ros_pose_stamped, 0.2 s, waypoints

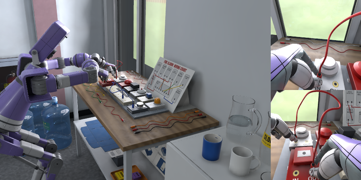R 614 184 866, 21 43 -88, 91 -42 1, 2, tips 16 35 124, 16 60 126, 6 45 63, -10 44 55. L 737 248 866, 25 -50 -83, -91 -42 -2, 2, tips 15 -36 124, 16 -59 126, 7 -45 63, -10 -43 56. Base. Camera -60 -1703 1552, 42 83 -36, 89 -45 1
right_pose: {position: {x: 0.6140, y: 0.1836, z: 0.8657}, orientation: {x: -0.817, y: -0.521, z: -0.212, w: 0.127}}
right_gripper: {position: 0.0022}
right_thumb: {thumb_x: 0.0156, thumb_y: 0.0352, thumb_z: 0.1243}
right_index: {index_x: 0.0158, index_y: 0.0600, index_z: 0.1256}
right_middle: {middle_x: 0.0063, middle_y: 0.0449, middle_z: 0.0632}
right_ring: {ring_x: -0.0101, ring_y: 0.0436, ring_z: 0.0555}
left_pose: {position: {x: 0.7373, y: 0.2477, z: 0.8657}, orientation: {x: 0.804, y: -0.517, z: 0.253, w: 0.148}}
left_gripper: {position: 0.0016}
left_thumb: {thumb_x: 0.0151, thumb_y: -0.0356, thumb_z: 0.1243}
left_index: {index_x: 0.0158, index_y: -0.0594, index_z: 0.1256}
left_middle: {middle_x: 0.0069, middle_y: -0.0449, middle_z: 0.0631}
left_ring: {ring_x: -0.0099, ring_y: -0.0429, ring_z: 0.0559}
base: {forward: 0.0000, left: 0.0000, turn_left: 0.000}

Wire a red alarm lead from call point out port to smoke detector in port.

right_pose: {position: {x: 0.6144, y: 0.1836, z: 0.8658}, orientation: {x: -0.816, y: -0.520, z: -0.214, w: 0.133}}
right_gripper: {position: 0.0051}
right_thumb: {thumb_x: 0.0155, thumb_y: 0.0340, thumb_z: 0.1243}
right_index: {index_x: 0.0148, index_y: 0.0615, index_z: 0.1256}
right_middle: {middle_x: 0.0062, middle_y: 0.0449, middle_z: 0.0638}
right_ring: {ring_x: -0.0101, ring_y: 0.0437, ring_z: 0.0554}
left_pose: {position: {x: 0.7385, y: 0.2474, z: 0.8656}, orientation: {x: 0.808, y: -0.519, z: 0.241, w: 0.143}}
left_gripper: {position: 0.0044}
left_thumb: {thumb_x: 0.0151, thumb_y: -0.0342, thumb_z: 0.1243}
left_index: {index_x: 0.0153, index_y: -0.0608, index_z: 0.1256}
left_middle: {middle_x: 0.0068, middle_y: -0.0451, middle_z: 0.0638}
left_ring: {ring_x: -0.0099, ring_y: -0.0431, ring_z: 0.0566}
